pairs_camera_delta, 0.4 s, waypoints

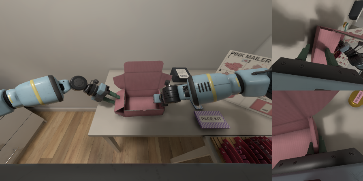R 153 66 606, -1 22 97, 100 -5 3, 9. L -126 54 551, 74 42 53, 67 -51 -54, 52. Base. Head 0 48. Camera 516, 0 -67 -74

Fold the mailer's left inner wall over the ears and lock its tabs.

R: position x=+0 y=+7 z=+7 rotation rx=+0.7 ry=+1.3 rz=-0.7 grip=-9 | L: position x=+45 y=-7 z=+0 rotation rx=+2.4 ry=-10.1 rz=+8.6 grip=+3 | base forward=+0 left=+0 turn_left=+0.0
